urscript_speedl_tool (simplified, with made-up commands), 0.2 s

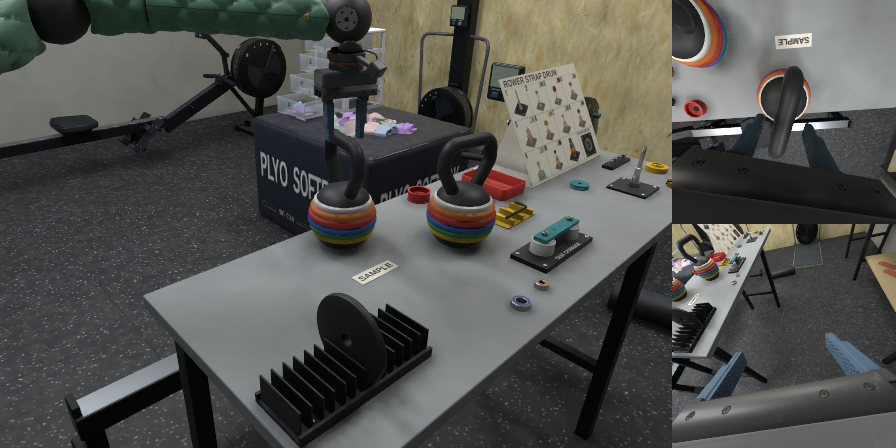R 193 311 35, 47 56 69, 82 1 -57, 110. L 20 286 948, 0 100 0, -91 0 -41, 53. Camera 525, 0 45 89, 100 -1 0

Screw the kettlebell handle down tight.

right: speedl(in_tool([0.002, -0.001, 0.003, 0.00, 0.00, 0.00]), a=5)
right: rq_move(0)
left: speedl(in_tool([-0.003, -0.003, 0.103, 0.01, 0.00, 0.01]), a=5)
left: rq_move(139)
